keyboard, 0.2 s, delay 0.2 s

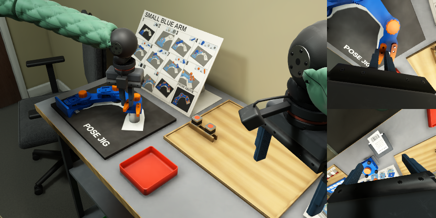R 196 364 325, 0 100 0, -42 0 91, 110. L -117 564 832, 0 100 0, 98 0 -19, 15. Base. Camera 663, 0 58 81, 100 -1 0

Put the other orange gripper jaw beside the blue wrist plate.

L> f4 x15
